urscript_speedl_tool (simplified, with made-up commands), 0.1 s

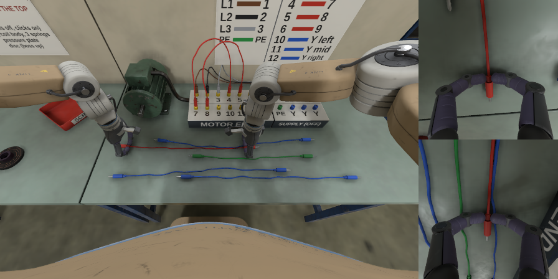R 139 563 319, 2 100 1, -5 -1 100, 7, tips 0 -13 131, 0 11 130. L -309 564 325, -2 100 0, -8 0 -100, 7, tips 0 13 130, 0 -10 131. Base. Head 0 57. Camera 563, 0 84 54, 100 0 0

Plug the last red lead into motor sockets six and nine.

right: speedl(in_tool([0.000, -0.002, -0.004, 0.00, 0.00, 0.00]), a=5)
right: rq_move(255)
right: set_thumb([0.000, 0.022, -0.024])
right: set_index([0.000, -0.041, -0.035])
left: speedl(in_tool([0.001, -0.001, -0.005, 0.00, 0.00, 0.00]), a=5)
left: rq_move(255)
left: set_thumb([0.000, 0.002, -0.010])
left: set_index([0.000, 0.006, -0.014])
set_base([0.000, 0.000, 0.00])
set_head([0.00, 0.00])
